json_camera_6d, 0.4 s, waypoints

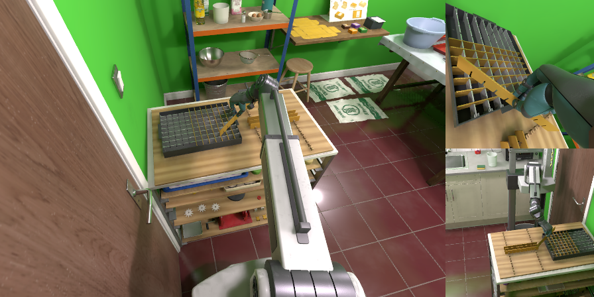R 65 -162 1009, -2 60 80, -82 -46 33, 0, tips 15 41 122, 23 54 121, 7 54 123, -7 28 65, -17 31 57. Base. Head -10 50. Camera 1673, 0 -64 -77
{"arm": {"position": [0.065, -0.162, 1.009], "rotation": [-0.568, 0.652, -0.502, -0.823, -0.464, 0.328], "gripper": 0.000, "thumb": [0.015, 0.041, 0.122], "index": [0.023, 0.054, 0.121], "middle": [0.007, 0.054, 0.123], "ring": [-0.007, 0.028, 0.065], "little": [-0.017, 0.031, 0.057]}, "base": [0.000, 0.000, 0.000], "head": [-0.170, 0.878]}

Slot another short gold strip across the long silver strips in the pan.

{"arm": {"position": [-0.024, -0.158, 1.005], "rotation": [-0.291, 0.760, -0.581, -0.956, -0.247, 0.156], "gripper": 0.000, "thumb": [0.017, 0.057, 0.115], "index": [0.022, 0.048, 0.119], "middle": [0.006, 0.045, 0.119], "ring": [-0.008, 0.028, 0.063], "little": [-0.016, 0.031, 0.058]}, "base": [0.000, 0.000, 0.000], "head": [-0.170, 0.878]}
